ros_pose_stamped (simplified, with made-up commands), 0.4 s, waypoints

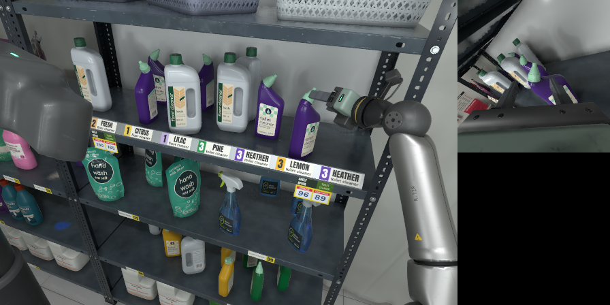R 573 -108 970, 71 67 -21, 49 -69 -54, 62. Base. Camera -143 -95 1240, 80 26 -54, 33 -94 3
pose: {position: {x: 0.5727, y: -0.1075, z: 0.9695}, orientation: {x: -0.774, y: -0.066, z: -0.495, w: 0.390}}
gripper: {position: 0.0617}
base: {forward: 0.0000, left: 0.0000, turn_left: 0.000}

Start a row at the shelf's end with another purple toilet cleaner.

pose: {position: {x: 0.6193, y: -0.0637, z: 0.9558}, orientation: {x: -0.774, y: -0.065, z: -0.495, w: 0.389}}
